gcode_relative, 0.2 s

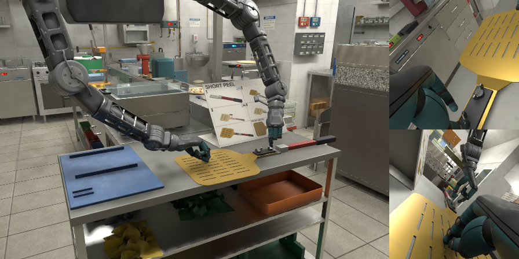R 184 248 12, 25 48 -84, 18 83 53, 0, tips 15 51 122, 25 53 126, 6 54 126, -10 41 62. L 265 528 55, 0 0 -100, -75 67 0, 9, tips 15 -30 124, 15 -65 126, 7 -43 74, -10 -40 66. Base. Camera 1094 -365 484, -81 51 -30, 53 85 -1

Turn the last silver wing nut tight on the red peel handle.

T2 G91 G1 X-0.7 Y0.2 Z-0.4 A-0.1 B0.4 C1.9 S9.0
